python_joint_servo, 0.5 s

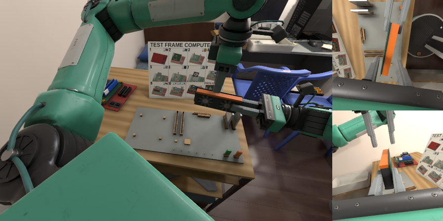R joints 106 24 -125 99 40 50 50, 503 91 250, -35 94 0, 94 35 0, 20. L joints 108 42 -82 114 110 -102 7, 478 157 313, 0 0 -100, -93 -36 0, 35. Torso joints 601. Base. Head 40 47. Camera 117 52 572, 52 44 -73, 64 -77 0
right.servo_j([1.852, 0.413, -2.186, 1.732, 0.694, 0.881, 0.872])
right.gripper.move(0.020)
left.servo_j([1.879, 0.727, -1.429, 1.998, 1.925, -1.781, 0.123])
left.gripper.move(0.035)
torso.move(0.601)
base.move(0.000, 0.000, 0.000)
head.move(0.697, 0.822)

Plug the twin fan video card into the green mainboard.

right.servo_j([1.849, 0.414, -2.184, 1.732, 0.696, 0.883, 0.869])
right.gripper.move(0.001)
left.servo_j([1.859, 0.724, -1.441, 2.006, 1.906, -1.770, 0.127])
